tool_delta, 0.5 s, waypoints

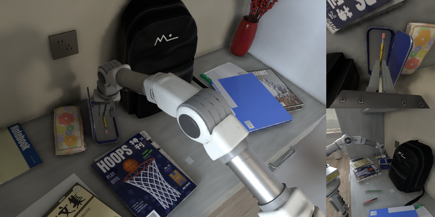R -121 726 652, -16 96 22, -95 -9 -29, 5. Camera 1544, 10 71 69, 99 -13 0

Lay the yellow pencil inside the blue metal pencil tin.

R501500544500500500495
